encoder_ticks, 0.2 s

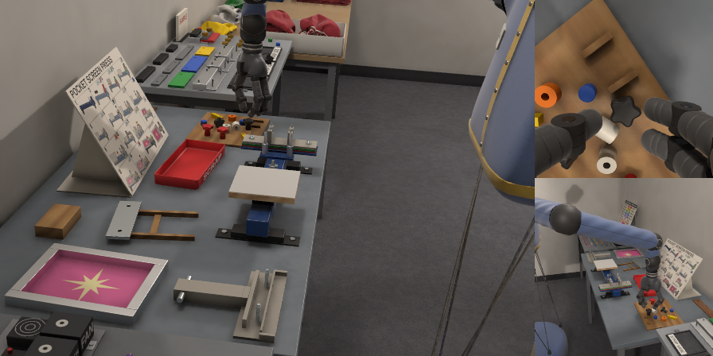R joints 96 68 -115 83 -70 4 -32, 717 -702 78, 0 0 -100, -73 69 0, 34, tips 0 -30 176, 15 26 178, -15 27 177. Torso joints 770. Base. Camera 476 1348 801, 8 -90 -42, -99 -11 5
3136,2825,736,2987,1253,2098,1683,34,0,-30,176,15,26,178,-15,27,177,770,0,0,2048

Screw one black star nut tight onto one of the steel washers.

3135,2825,736,2986,1254,2098,1682,35,0,-30,176,15,28,178,-15,28,178,770,0,0,2048
